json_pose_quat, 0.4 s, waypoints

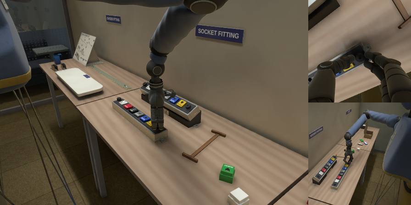R 608 -253 858, 0 0 -100, -58 -82 0, 25, tips 0 -25 177, 15 23 178, -15 23 178. Base. Camera 92 -992 1396, 51 75 -43, 82 -58 -4
{"arm": {"position": [0.608, -0.253, 0.858], "rotation": [0.000, 0.953, -0.302, 0.000], "gripper": 0.025, "thumb": [0.000, -0.025, 0.177], "index": [0.015, 0.023, 0.178], "middle": [-0.015, 0.023, 0.178]}, "base": [0.000, 0.000, 0.000]}

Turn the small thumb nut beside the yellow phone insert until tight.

{"arm": {"position": [0.608, -0.253, 0.853], "rotation": [0.000, 0.986, -0.165, 0.000], "index": [0.015, 0.022, 0.178], "middle": [-0.015, 0.022, 0.177]}}
